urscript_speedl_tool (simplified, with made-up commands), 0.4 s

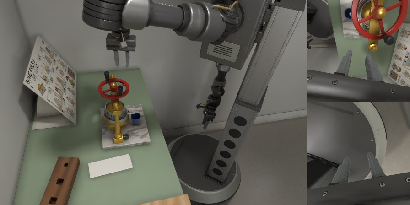R 431 1174 1105, -14 97 -19, 1 19 98, 40. L -103 513 821, 0 100 6, -100 0 2, 32. Base. Camera 1572, 4 66 75, 100 -6 0

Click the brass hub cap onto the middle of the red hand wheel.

right: speedl(in_tool([0.000, 0.000, 0.000, 0.00, 0.00, 0.00]), a=5)
right: rq_move(163)
left: speedl(in_tool([-0.086, -0.105, 0.160, -0.11, 0.98, 0.70]), a=5)
left: rq_move(182)
set_base([0.000, 0.000, 0.000])
